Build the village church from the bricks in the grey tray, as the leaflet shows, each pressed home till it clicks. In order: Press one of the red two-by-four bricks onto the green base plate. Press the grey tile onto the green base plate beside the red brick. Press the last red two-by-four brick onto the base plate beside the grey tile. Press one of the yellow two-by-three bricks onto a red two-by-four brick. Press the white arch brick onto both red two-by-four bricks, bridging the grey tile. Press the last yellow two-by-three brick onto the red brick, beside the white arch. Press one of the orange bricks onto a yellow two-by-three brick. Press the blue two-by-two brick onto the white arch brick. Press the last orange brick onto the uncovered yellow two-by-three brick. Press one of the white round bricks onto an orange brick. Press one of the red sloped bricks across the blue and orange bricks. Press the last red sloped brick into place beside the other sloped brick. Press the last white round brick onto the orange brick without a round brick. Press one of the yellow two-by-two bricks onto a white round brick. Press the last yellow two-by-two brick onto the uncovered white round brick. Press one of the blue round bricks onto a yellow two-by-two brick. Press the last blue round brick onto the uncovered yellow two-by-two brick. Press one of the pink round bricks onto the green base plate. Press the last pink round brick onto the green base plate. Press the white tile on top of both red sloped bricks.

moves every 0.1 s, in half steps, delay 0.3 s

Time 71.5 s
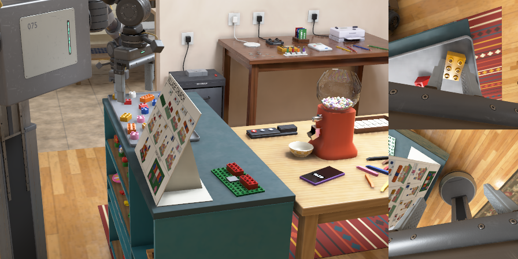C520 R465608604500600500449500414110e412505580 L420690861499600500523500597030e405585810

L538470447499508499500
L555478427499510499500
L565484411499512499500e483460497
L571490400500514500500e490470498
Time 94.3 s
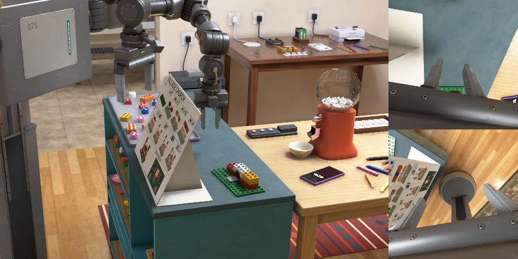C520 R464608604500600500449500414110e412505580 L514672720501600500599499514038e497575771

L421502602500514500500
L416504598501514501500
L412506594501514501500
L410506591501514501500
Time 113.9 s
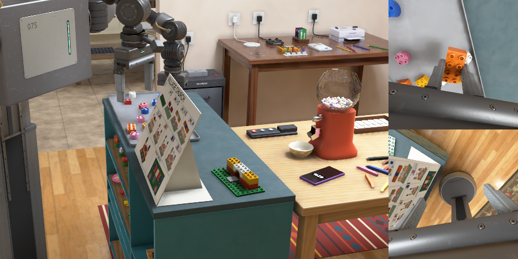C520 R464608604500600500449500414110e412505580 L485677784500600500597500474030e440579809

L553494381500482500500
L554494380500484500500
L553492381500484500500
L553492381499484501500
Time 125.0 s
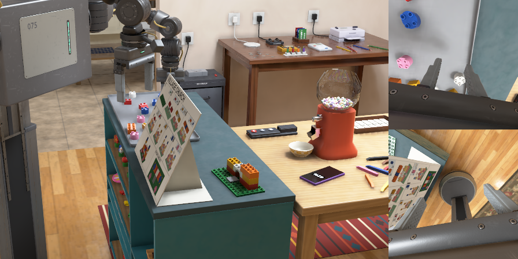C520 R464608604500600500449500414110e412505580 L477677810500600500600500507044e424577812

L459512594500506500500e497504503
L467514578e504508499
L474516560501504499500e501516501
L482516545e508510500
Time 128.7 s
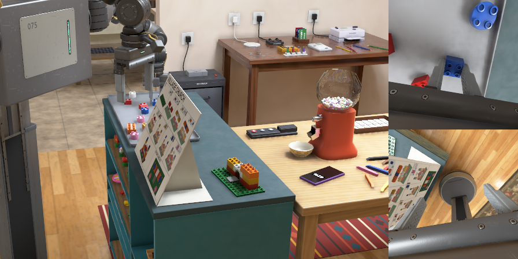C520 R464608604500600500449500414110e412505580 L463693843500600500600500502030e425585811

L502450493
L506452483
L517460462500498500500
L524468441500496500500
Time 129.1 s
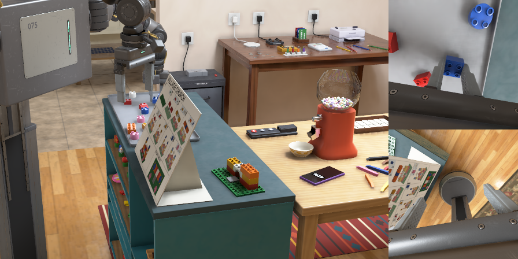C520 R465608604500600500449500414110e412505580 L463688843500600500600500502030e423581811

L536474416499496501500e490492501
L543478399499494501500
L549484388500494500500
L552486383500494500500
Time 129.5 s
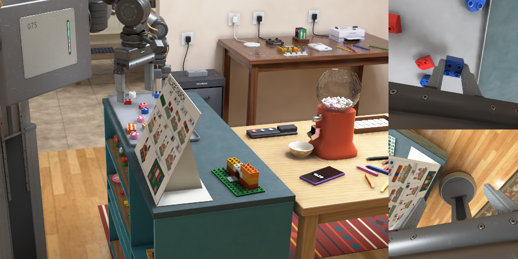C520 R464608604500600500449500414110e412505580 L467681833500600501600500503030e421576812

L552490383500494500500
L552490383499494501500e550514497
L550492384499494501500e558516495
L552490383497494500500e567512492
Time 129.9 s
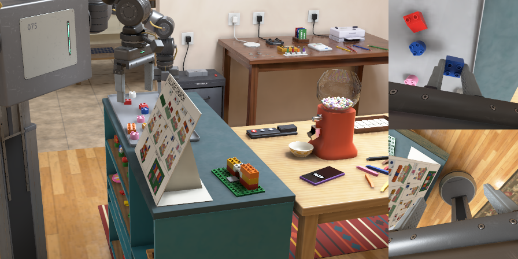C520 R464608604500600500449500414110e412505580 L476678812500600501600500507030e424577812

L550492384500492500500e577508488
L550490381500492500500e590510481
L552490383500494500500
L552490383500494500500
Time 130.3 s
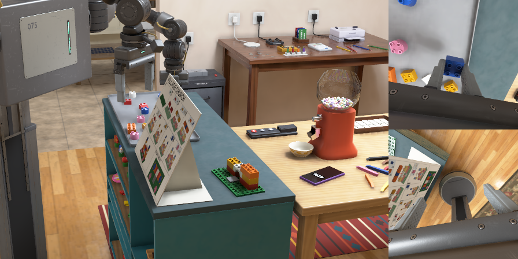C520 R464608604500600500449500414110e412505580 L486677790500600500599500512030e436579810

L550492384500494500500
L549492383499494501500
L549490383499494501500
L550490381500494500500
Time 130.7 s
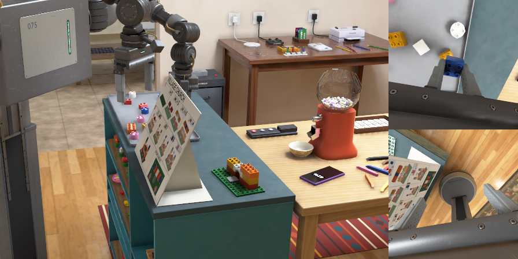C520 R464608604500600500449500414110e412505580 L495675768500600501599500516030e455579804

L552490383499492499500
L552490383499492499500
L550490384500492500500e600492411
L550490384500494500500e596490404
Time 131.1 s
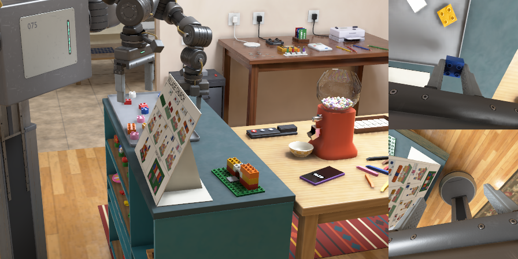C520 R464608604500600500449500414110e412505580 L504673746500600501598500520030e476578792

L552490383500494500500e586490399
L552490383500494500500e579490395
L552490383499494499500
L550490381499494499500
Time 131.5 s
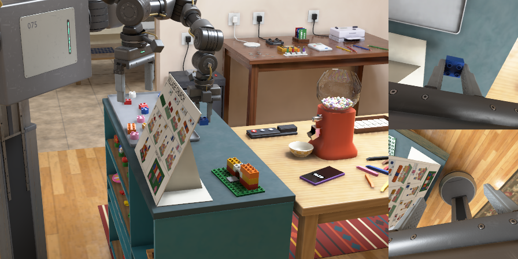C520 R464608604500600500449500414110e412505580 L514672725500600501597500525030e494577775

L549490383499494499500
L549490383500494500500
L552490383500494500500
L550492387500494500500e533494384
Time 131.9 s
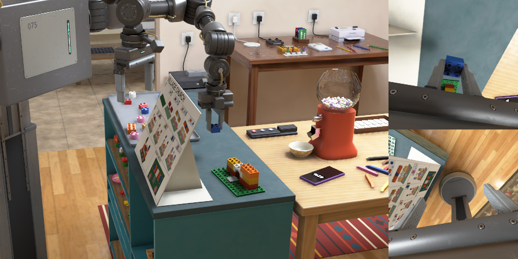C520 R464608604500600500449500414110e412505580 L523670703500600500596500529030e506576755

L547492392499494499500e525494386
Re500498503 L543494399499494499500e517496393
L538498412499494499500
L532506426
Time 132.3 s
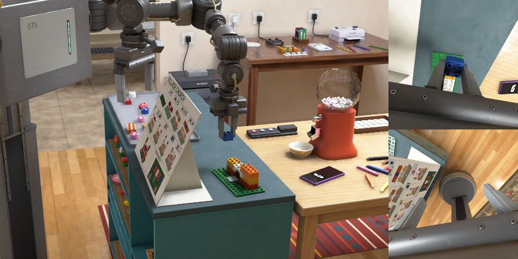C520 R465608604500600500449500414110e412505580 L532669681499600501595500532030e513575733

L526502440500496500500
L520508451
L514512465
L511514476500498497500
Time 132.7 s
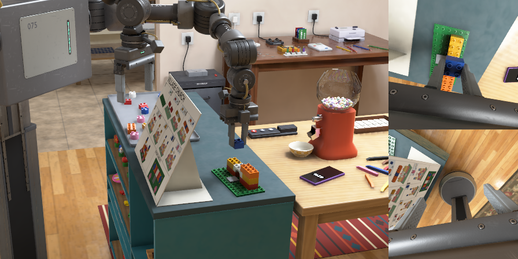C520 R464608604500600500449500414110e412505580 L539669667499600500594500535030e514576717

L506518486
L504522493
L502524496
L501524499
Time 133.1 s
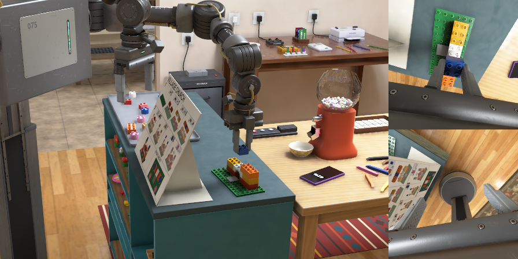C520 R464608604500600500449500414110e412505580 L541671661500600501593500537030e514578710

L500516500
hold
hold
hold
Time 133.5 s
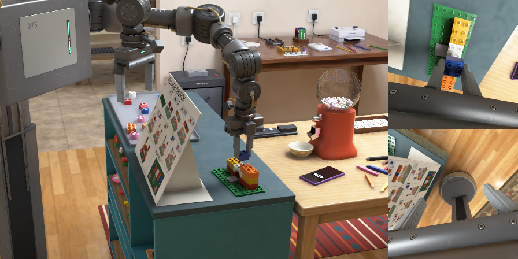C520 R464608604500600500449500414110e412505580 L541676661500600501593500537030e514581708

hold
hold
hold
L501498501
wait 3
L499508499
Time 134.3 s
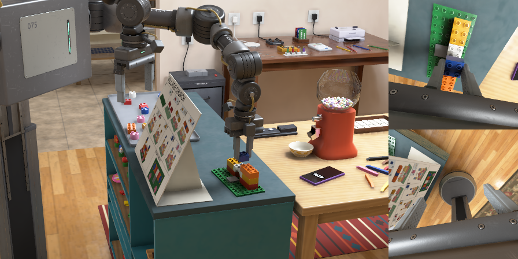C520 R464608604500600500449500414110e412505580 L541675661500600501593500537030e514581709

L500516497500498500500
L500524497
L501524499
L500522500
L499516499
